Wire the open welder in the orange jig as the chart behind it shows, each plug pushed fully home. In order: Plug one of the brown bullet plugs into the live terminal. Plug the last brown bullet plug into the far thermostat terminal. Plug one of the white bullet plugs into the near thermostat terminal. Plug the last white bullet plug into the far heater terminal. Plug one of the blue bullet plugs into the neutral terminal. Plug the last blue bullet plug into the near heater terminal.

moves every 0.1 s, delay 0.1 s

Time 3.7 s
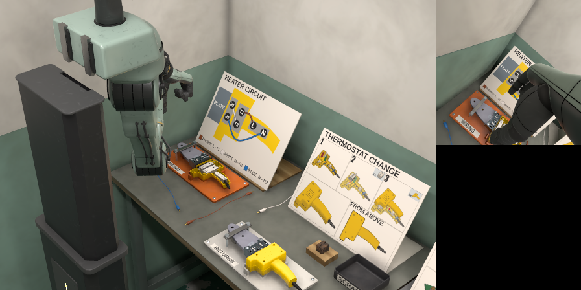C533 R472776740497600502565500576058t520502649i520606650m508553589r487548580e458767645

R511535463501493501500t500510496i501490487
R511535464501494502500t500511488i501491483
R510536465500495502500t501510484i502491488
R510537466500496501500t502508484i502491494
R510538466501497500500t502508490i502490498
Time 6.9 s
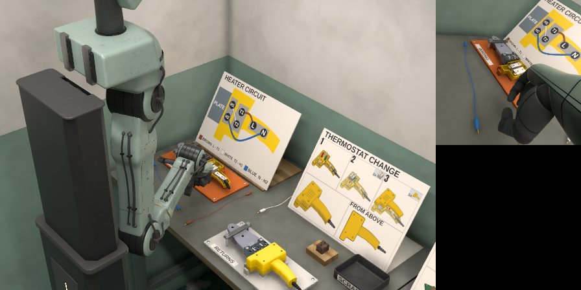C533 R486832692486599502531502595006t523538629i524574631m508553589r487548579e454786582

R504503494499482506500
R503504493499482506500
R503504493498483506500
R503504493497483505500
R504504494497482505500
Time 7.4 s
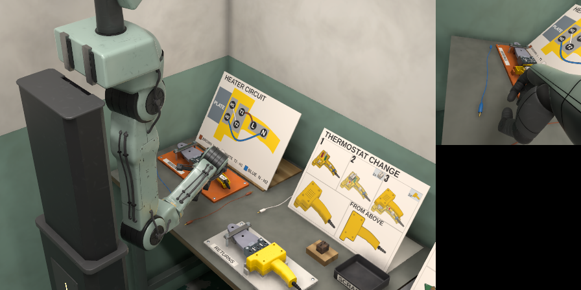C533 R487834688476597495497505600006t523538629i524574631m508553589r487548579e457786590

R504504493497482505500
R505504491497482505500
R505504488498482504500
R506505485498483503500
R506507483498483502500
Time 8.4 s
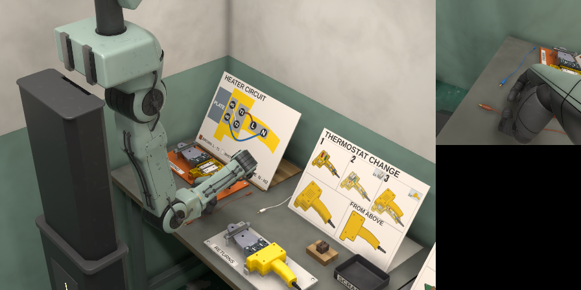C533 R492842676474592472442508581006t523538629i524574631m508553589r487548579e471785606

hold
R499500499
R494503493500501500500
R487506485500503500500
R484508482500503500500
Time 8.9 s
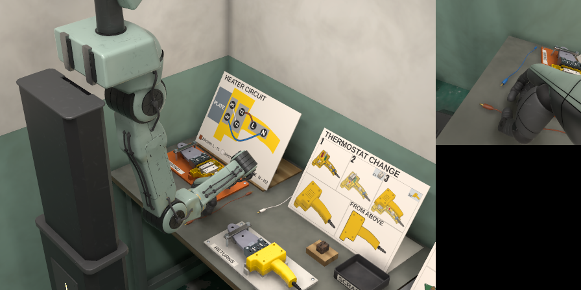C533 R491843674473592472442508581006t523538629i524574631m508553589r487548579e470785605

R485510483500503499500
R491511490
R497511497
R500508500
R500503500
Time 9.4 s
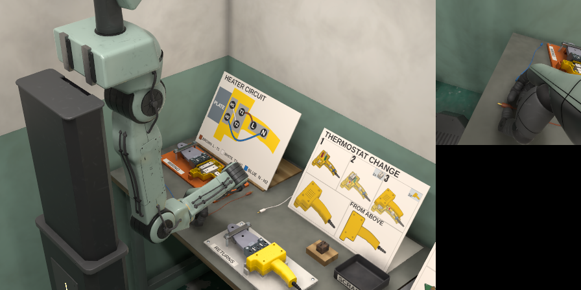C533 R485848668473592473446509584006t523538629i524574631m508553589r487548579e463786597

Ri499501501
hold
Rt500501500i499500501
Rt500505500i500496501
hold
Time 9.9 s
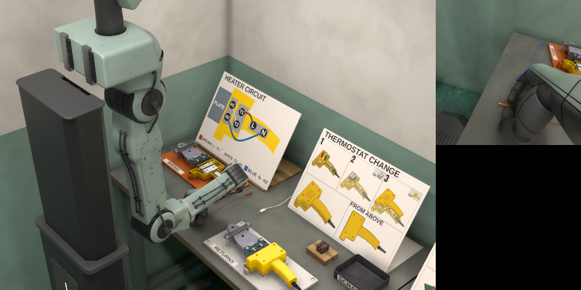C533 R485848668473592473446508584005t523539629i524574630m508553589r487548579e463786597

Rt500504500i501495501
Rt500503500i501495500
Rt500503500i501495500
R500501499t499499500i500495500
Rt500501498i500499499
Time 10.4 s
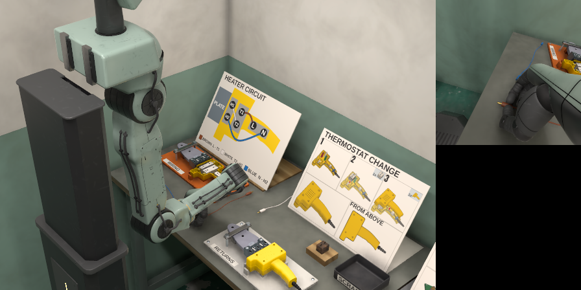C533 R485848668473592473446508584000t523544629i525567631m508552589r487548579e463786597

Rt500503497i500498498m500500498r500501498
R500501499t501506497i501497498m500500496r500500497
Rr500500496
Rm500500496r500500496
Rt500504499i500496499m500500496
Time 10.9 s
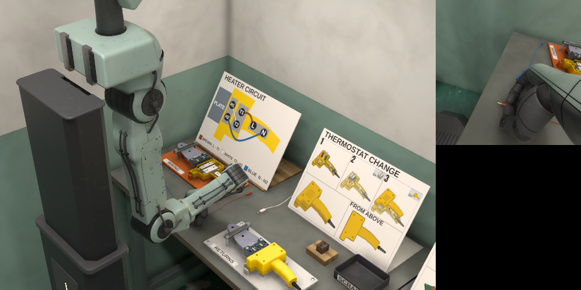C533 R485848668473592473446509584000t523544628i525567630m508553585r487548576e463786597

Rt500503499m500500496r500500497
Rt500504498m500500496r500500497
Rt501505498i501495498m500500496r500501497
Rt501506497i501494497r500501497
Rt501507497m500501497r500501497
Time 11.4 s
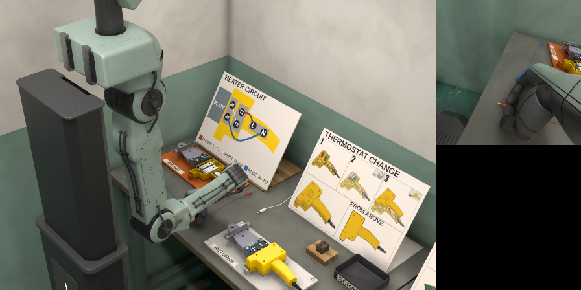C533 R485848668473592473446509584000t523544628i525566631m508553579r487549571e463786597

Rt501508497i501493496
R500500500m500501498r499501498
R502491499501502500500r499502499
R506479497502505499500t501507497
R516471491502509497500t500504498i501495497m500500499r500501499
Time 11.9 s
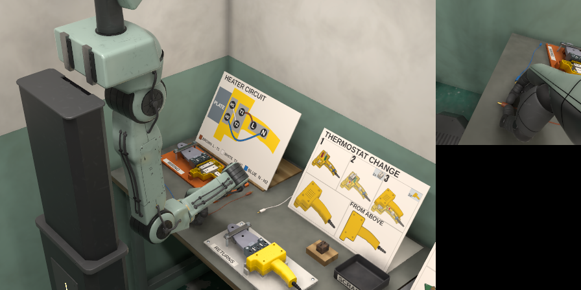C533 R485846667473593474448508585000t523545629i525566631m508554576r486551568e463786597

R526468485503512495500t500505498
R533466482504513494500i501494497
R536466481503513494500t501506497
R536466480503514493500t501507497i502492496
R536466481503514493500t501508496
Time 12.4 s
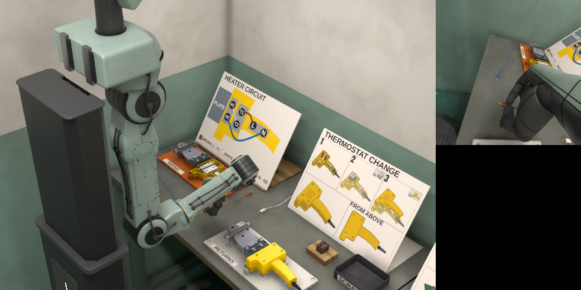C533 R501828659478597487470506595000t522544629i525566631m508554575r486552567e458787592

R536466481503514493500
R536466481503514493500i501492495
R533468484503514492500
R529473491502513491500
R517486509501512489500
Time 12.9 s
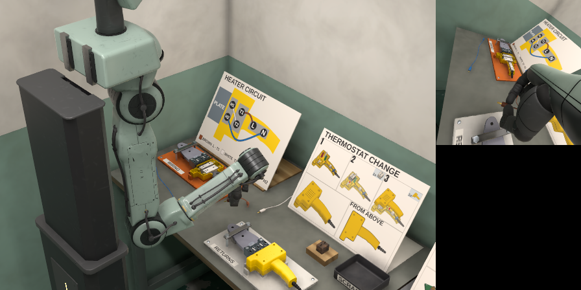C533 R519811651488599499494501600000t523545629i525566631m508554575r486552567e458787593

R503500528500511486500
R494507536500509485500
R492509536500507486500
R492510534500506487500
R493511533501506487500
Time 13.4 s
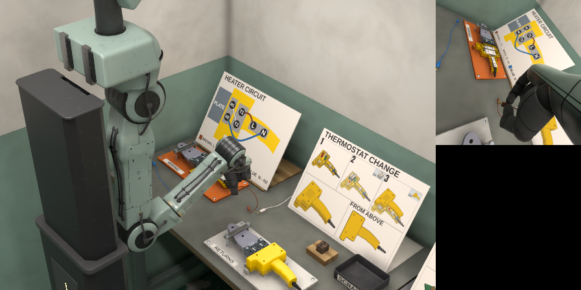C533 R522811665513599498515500599000t522545629i525566631m508554575r486552567e452786588

R492511533501506487500
R491510533500506488500
R491510533500506488500
R492511534500505488500
R491512535499506488500
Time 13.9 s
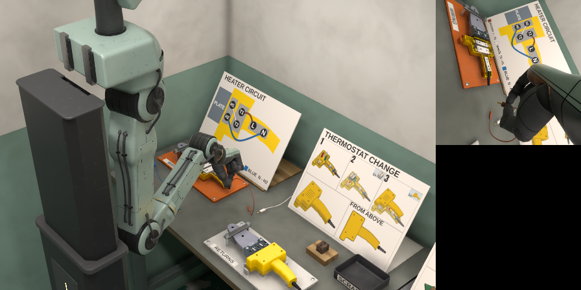C533 R519816683535594494526497596000t522545629i525566631m508554575r486552567e454786584

R490512537498507488500
R490512540498507487500
R489514542497507486500
R489514543497508486500
R490513540497507487500
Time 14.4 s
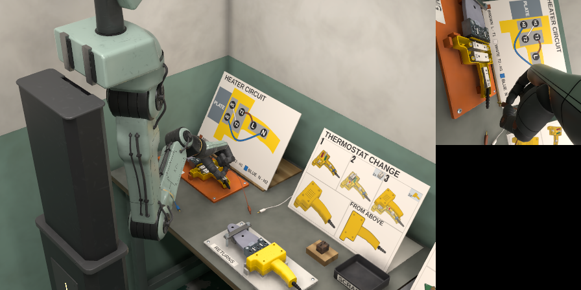C533 R515823704555582483539494592000t522545629i525566631m508554575r486552567e460786598

R490511536497506488500
R491511531498506489500
R493510524498506490500
R495508517497506491500
R496506511497505493500
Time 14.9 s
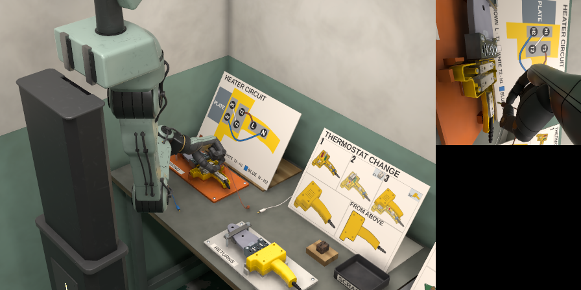C533 R511828720568567470549489587000t522545629i525566631m508554575r486552567e460782622

R497504506498503495500
hold
Rt501506497
Rt501503499i501495497
R500500500i501496497m500500501r500500501
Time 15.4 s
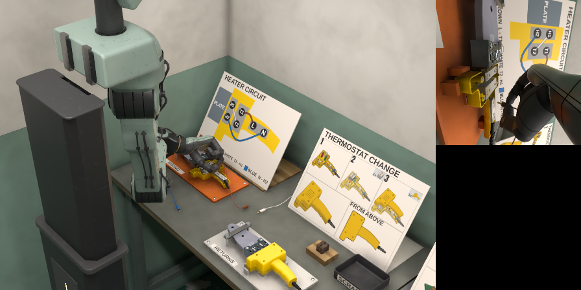C533 R510829722571561466551488585000t523544629i525566631m508554575r486552567e458780630

Rt500502499
Rt500503499m500500502r500499502
hold
hold
hold
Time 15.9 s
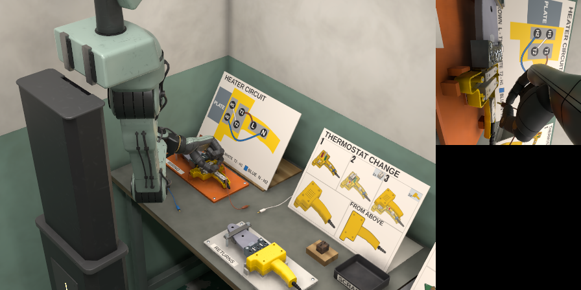C533 R510829722571562466551488585000t523544629i525566630m508554577r486551569e458780629

hold
hold
hold
R500501501496501495500
R499502502492501491500t501505498i501494497
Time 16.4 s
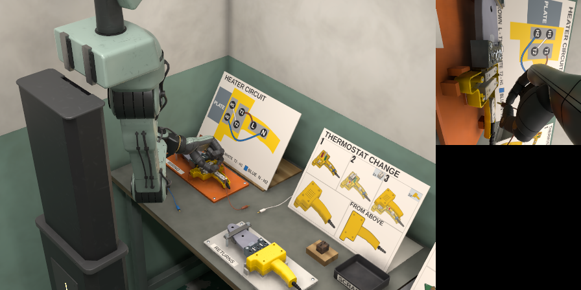C533 R510829722571562466551488585000t523544629i525566630m508554577r486551569e458780629

R498503502491501490500t501508496i501492495
R498503502492501491500t501510495i501490494m500500499r500501499
R498503502492501491500t501512494i502489493
R499502501492501491500t502514493i503487492
R499502501495501494500t501512494i502489493m500500499r500500499
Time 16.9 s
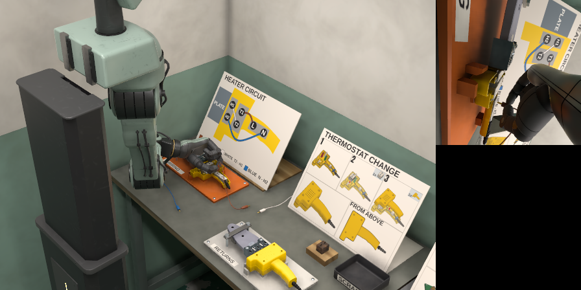C533 R510830723580540455551492585000t523544629i525566630m508554577r486552568e456775640

R499503501t502514493i503487492
R499502500t502512494i503488492
R499501499500500501500t501508496i502491495m500500499
R498501499t501507497i502492495
R498501500t501509496i500491494
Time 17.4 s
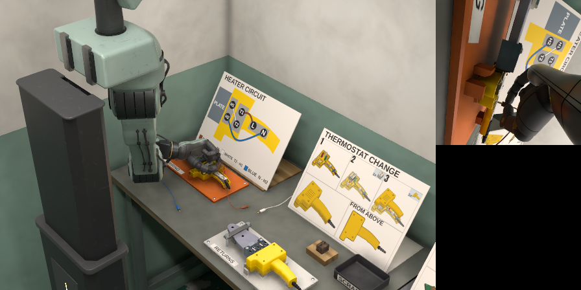C533 R509831723581536454552493585000t522545629i527566631m508554576r486552567e455773644

R500501500t501507497i500492495
R501502500i501492495
R502502500t502508497i502491495
R502503500t502509496i502490494m500500501
Rt502511494i502488492
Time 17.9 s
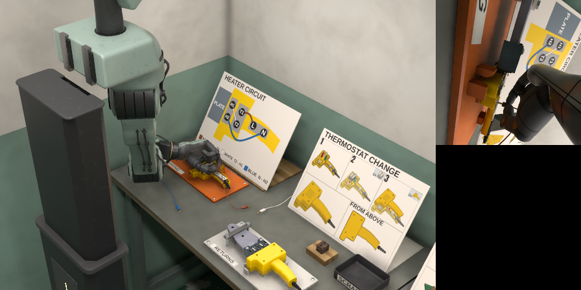C533 R509831723581536454552493585000t522545629i525566631m508554575r486552567e455772645

Rt503513493i503487491
Rt503515492i503485490
Rt504516492i504484489
Rt504518491i504483488
Rt504519490i504482487
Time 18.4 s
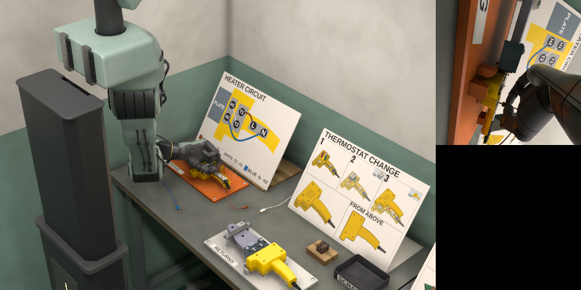C533 R509831723581536454552493585000t522545629i525566631m508554576r486552567e455772645

R501503501
R501505501
R501508500
R501509500
R501509501
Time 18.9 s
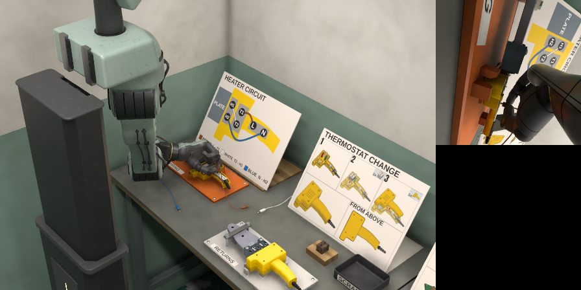C533 R509833723581536454552493585000t521545628i525566631m508554576r486552567e455772646

R501508501
hold
R501504500
hold
Rt504514493i503485490
Rt501505498i501495497
R501503501t500499500i500501500
R501502501
